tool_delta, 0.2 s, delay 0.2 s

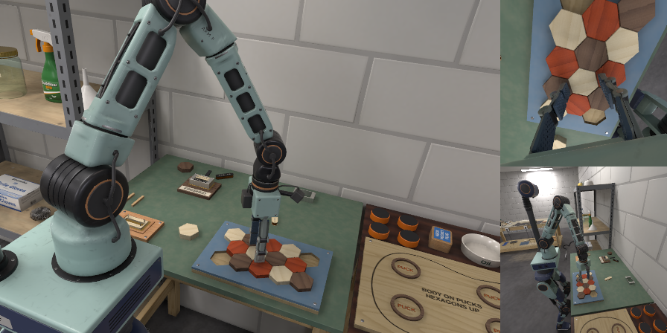R 68 616 731, -1 100 0, 17 0 -98, 58. Base. Camera 657, 4 47 88, 100 -8 0

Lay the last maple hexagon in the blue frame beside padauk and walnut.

R471479472500501507515 B500500500
